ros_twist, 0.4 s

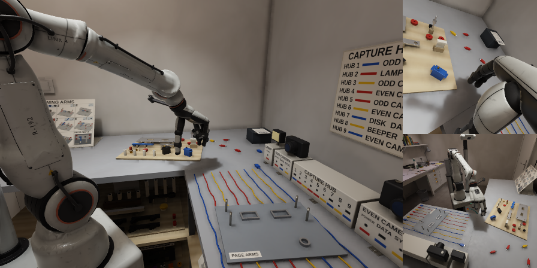R 539 67 104, 0 0 -100, 100 0 0, 121, tips 22 -5 177, 33 136 179, 9 139 178, -14 57 94, -30 55 85. Base. Camera -17 -500 380, 71 65 -27, 67 -74 0

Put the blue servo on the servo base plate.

twist: {linear: {x: 0.098, y: 0.104, z: 0.087}, angular: {x: 0.00, y: 0.00, z: 0.03}}
gripper: {position: 0.088}
thumb: {thumb_x: 0.000, thumb_y: 0.037, thumb_z: 0.000}
index: {index_x: -0.001, index_y: -0.033, index_z: 0.000}
middle: {middle_x: 0.000, middle_y: -0.042, middle_z: 0.000}
ring: {ring_x: 0.000, ring_y: 0.000, ring_z: 0.000}
little: {little_x: 0.000, little_y: 0.000, little_z: 0.000}
cmd_vel: {linear: {x: 0.000, y: 0.000}, angular: {z: 0.000}}
